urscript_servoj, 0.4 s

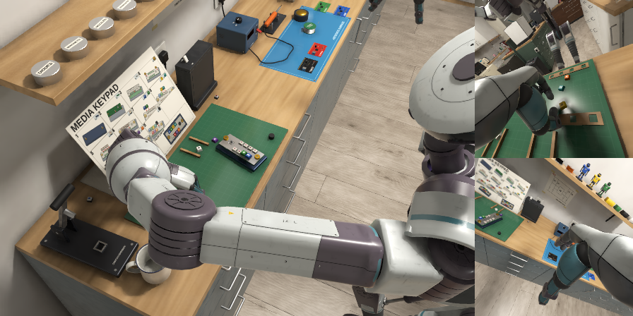R joints 102 132 -47 130 112 -70 12, 327 -561 405, 0 0 -100, 100 -9 0, 119, tips 21 -14 152, 30 130 154, 6 130 155. L joints 126 24 -125 72 -34 86 54, 708 111 34, -9 -4 -100, 92 39 -9, 10, tips 24 -37 134, 26 -80 136, 9 -54 93. Torso joints 439. Camera 262 696 1097, 27 -58 -77, -90 -43 1
servoj([1.7781, 2.2988, -0.8142, 2.2627, 1.9530, -1.2269, 0.2039]) # right
rq_move(0) # right
set_thumb([0.021, -0.014, 0.152]) # right
set_index([0.030, 0.130, 0.154]) # right
set_middle([0.006, 0.130, 0.155]) # right
servoj([2.2008, 0.4254, -2.1769, 1.2649, -0.5895, 1.5080, 0.9410]) # left
rq_move(233) # left
set_thumb([0.024, -0.037, 0.134]) # left
set_index([0.026, -0.080, 0.136]) # left
set_middle([0.009, -0.054, 0.093]) # left
set_torso([0.439])

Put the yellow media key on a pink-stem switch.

servoj([2.1889, 0.4714, -2.1843, 1.3033, -0.5916, 1.4525, 0.9663]) # left
rq_move(232) # left
set_thumb([0.024, -0.036, 0.134]) # left
set_index([0.025, -0.081, 0.136]) # left
set_middle([0.009, -0.054, 0.092]) # left
